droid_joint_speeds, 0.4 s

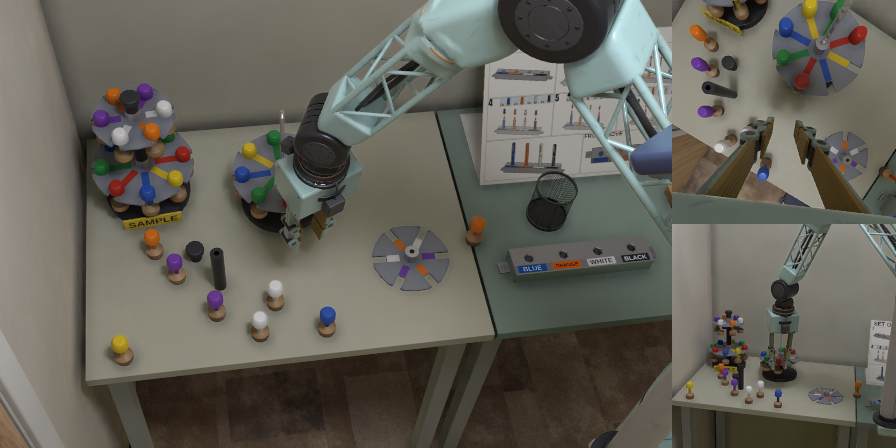R joints -55 40 110 -11 23 40, 492 613 916, 13 6 -99, 41 -91 0, 41. Torso joints 142. Camera -424 761 2296, 55 -12 -82, -15 -99 5

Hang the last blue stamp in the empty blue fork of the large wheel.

[-0.17, -0.05, 0.22, 0.26, 0.01, -0.56, 0.76, 0.000]
